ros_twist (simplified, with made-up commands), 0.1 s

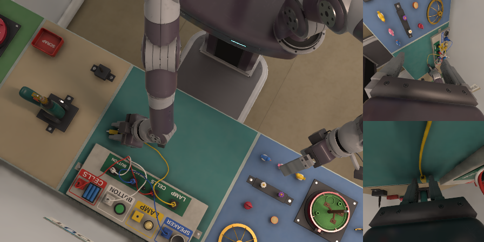R 475 -151 22, 23 -65 -72, 94 33 0, 29. L 340 346 258, 45 -36 -82, 73 -38 57, 94. Base. Camera 606 147 1385, -19 -10 -98, -48 87 1

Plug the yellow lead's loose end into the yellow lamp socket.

right_twist: {linear: {x: 0.000, y: -0.008, z: -0.018}, angular: {x: 0.00, y: 0.00, z: 0.00}}
right_gripper: {position: 0.029}
left_twist: {linear: {x: 0.000, y: 0.000, z: 0.000}, angular: {x: 0.00, y: 0.00, z: 0.00}}
left_gripper: {position: 0.094}
cmd_vel: {linear: {x: 0.000, y: 0.000}, angular: {z: 0.00}}
